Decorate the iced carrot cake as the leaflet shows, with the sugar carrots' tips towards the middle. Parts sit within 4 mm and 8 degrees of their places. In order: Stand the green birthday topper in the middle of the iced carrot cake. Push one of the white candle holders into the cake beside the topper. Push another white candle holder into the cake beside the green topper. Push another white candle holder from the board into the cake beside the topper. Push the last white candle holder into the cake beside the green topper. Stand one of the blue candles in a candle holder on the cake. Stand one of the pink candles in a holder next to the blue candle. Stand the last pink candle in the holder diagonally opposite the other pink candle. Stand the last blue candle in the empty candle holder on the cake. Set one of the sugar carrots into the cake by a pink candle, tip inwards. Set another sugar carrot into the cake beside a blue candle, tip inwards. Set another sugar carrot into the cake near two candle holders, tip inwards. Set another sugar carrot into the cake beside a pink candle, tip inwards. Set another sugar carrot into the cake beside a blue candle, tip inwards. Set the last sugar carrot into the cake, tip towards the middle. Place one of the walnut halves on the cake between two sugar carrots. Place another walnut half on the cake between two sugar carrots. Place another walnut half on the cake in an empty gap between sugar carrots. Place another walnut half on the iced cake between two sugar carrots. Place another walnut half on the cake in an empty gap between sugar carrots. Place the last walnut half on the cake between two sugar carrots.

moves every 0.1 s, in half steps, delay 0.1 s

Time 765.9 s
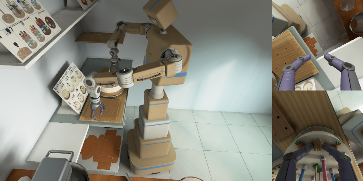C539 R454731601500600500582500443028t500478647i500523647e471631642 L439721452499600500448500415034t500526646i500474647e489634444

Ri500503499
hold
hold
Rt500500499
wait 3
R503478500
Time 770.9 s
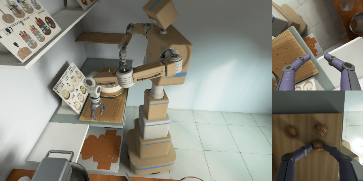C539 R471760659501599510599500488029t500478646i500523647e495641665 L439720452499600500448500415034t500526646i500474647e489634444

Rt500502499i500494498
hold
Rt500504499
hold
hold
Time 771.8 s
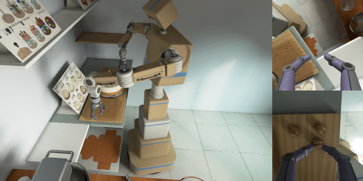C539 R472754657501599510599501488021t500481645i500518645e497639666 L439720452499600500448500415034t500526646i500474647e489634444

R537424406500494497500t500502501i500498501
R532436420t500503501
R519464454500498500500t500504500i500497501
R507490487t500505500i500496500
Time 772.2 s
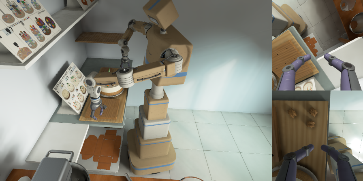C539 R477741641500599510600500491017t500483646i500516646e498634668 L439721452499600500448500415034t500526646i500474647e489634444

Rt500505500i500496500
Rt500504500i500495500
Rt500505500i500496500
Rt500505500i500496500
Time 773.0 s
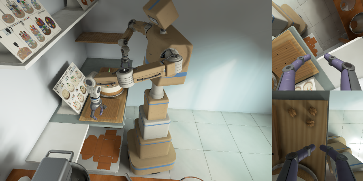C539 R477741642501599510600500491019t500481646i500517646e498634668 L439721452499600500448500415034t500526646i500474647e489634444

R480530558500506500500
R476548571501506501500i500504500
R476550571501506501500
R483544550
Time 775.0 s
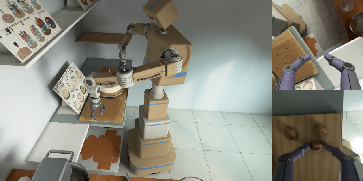C539 R471760659501599511599500485042t500471646i500529646e496642665 L439720452499600500448500415034t500526646i500474647e489634444

hold
hold
hold
hold
hold
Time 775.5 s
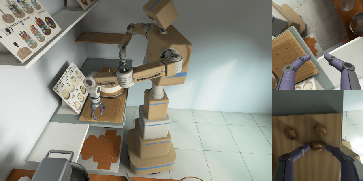C539 R471760659501599511599500485042t500471646i500529647e496642665 L439720452499600500448500415034t500526646i500474647e489634444

Rt500505500i500495500
hold
Rt500505500i500495500
Rt500505500i500494500
Rt500505500
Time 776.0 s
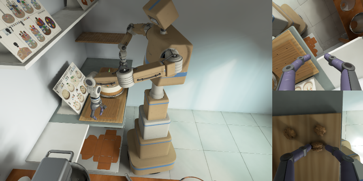C539 R471760659501599511599500485036t500475646i500527647e496642665 L439720452499600500448500415034t500526646i500474647e489634444

Rt500505500i500494500
Rt500505500i500494499
Rt500505500i500493499
Rt500501500i500496499
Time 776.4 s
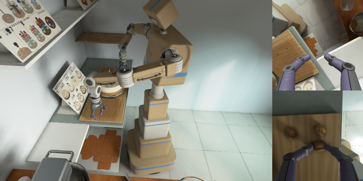C539 R472760659502599511599500485028t500482646i500526647e496642665 L439720452499600500448500415034t500526646i500474647e489634444

Rt500502499i500493498
hold
Rt500503499i500492498
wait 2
R501496499500500500500
hold
R501494499
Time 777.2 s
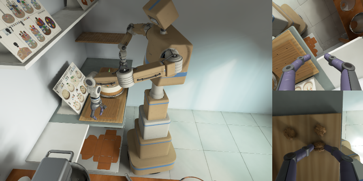C539 R471760659502599511599500485027t500482646i500525647e496642665 L439720452499600500448500415034t500526646i500474647e489634444

R501492499
R501490499i500494499
R501488499
hold
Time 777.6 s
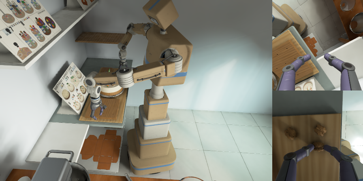C539 R471759659501599511599500485024t500483646i500523646e496641665 L439720452499600500448500415034t500526646i500474647e489634444

R504494498t500503499
R504496498t500503499
hold
R503494497
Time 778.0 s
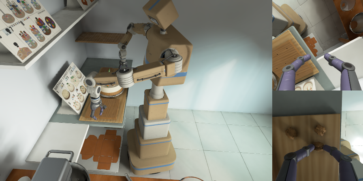C539 R471758659501599511599500485022t500484646i500522646e496641666 L439720452499600500448500415034t500526646i500474647e489634444

R505480491
R508462480i500498500
R519446454500498500500i500498499
R531436427500496500500i500498500
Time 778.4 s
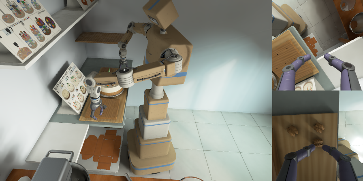C539 R472753657501599511599500485018t500486645i500520646e498639667 L439720452499600500448500415034t500526646i500474647e489634444

R536430410t500502501i500497501
R524452440i500497501
R511480474t500503501i500496501
R504496496t500504500i500495500
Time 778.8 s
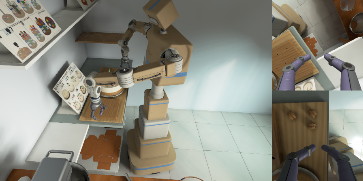C539 R477743643501599511599501487012t500488646i500517647e499635668 L439721452499600500448500415034t500526646i500474647e489634444

Rt500505500i500495500
Rt500505500i500494500
R503498497500498500500t500504500i500494500
Rt500503500i500494500
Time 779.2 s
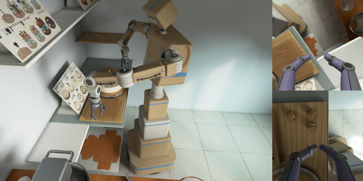C539 R477743643501599511599500487002t500493646i500511647e499635668 L439720452499600500448499415034t500526646i500474647e489634444

Ri500494499
Ri500497498
R499492504503496500500t500498500i500500499
R490486513504490498500t500489500i500509500
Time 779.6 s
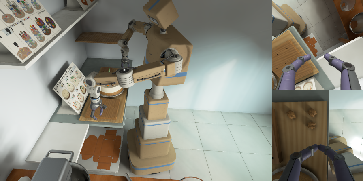C539 R477743643501599511599500488000t500494646i500508647e499635668 L439720452499600500448500415034t500526646i500474647e489634444

R472494532508476500500t500481500i500516500
R453512555516460501500t500482500i500517500
R438528571521448504500i500511500
R431532581526440505500
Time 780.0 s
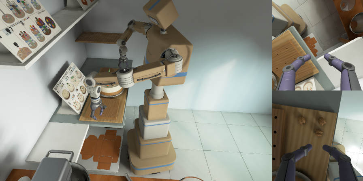C539 R470744652498598518600500509032t500475646i500523647e497635667 L439720452499600500448500415034t500526646i500474647e489634444

R434532581524442507500i500502500
R442530572521448509500
R459528552514462508500
R482528524507480507500
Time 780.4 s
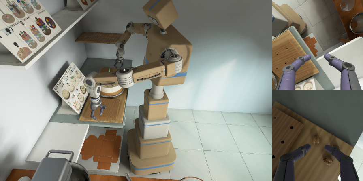C539 R456751668486594530589499546037t500473646i500526647e494639665 L439720452499600500448499415034t500526646i500474647e489634444

R494520506
R500508500
R503498500501498501500
hold
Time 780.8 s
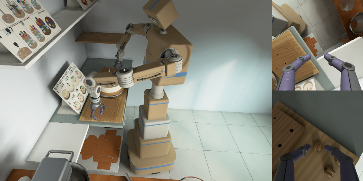C539 R454755670482593531586500550037t500473646i500526647e494642663 L439720452499600500448500415034t500526646i500474647e489634444

R504496498500500500500
hold
R501496499t500502500i500498500
R501500499t500504499i500494499
R501504499t500502500i500498500
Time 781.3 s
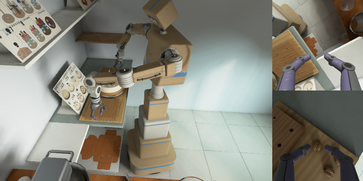C539 R455755670482593531586500551037t500473646i500526647e494642664 L439720452499600500448500415034t500526646i500474647e489634444

R501508499
R500508500t500499500i500502500
R501508499
R501508499
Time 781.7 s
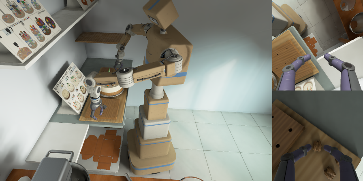C539 R454757670482593531586500551032t500475646i500524647e493643663 L439720452499600500448500415034t500526646i500474647e489634444

R503508497
R501508499
R503508500
R503508500
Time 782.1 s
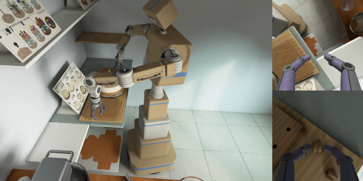C539 R454760670482593531586500551034t500475646i500525646e492645661 L439720452499600500448500415034t500526646i500474647e489634444

R501496499
R503496500
hold
hold
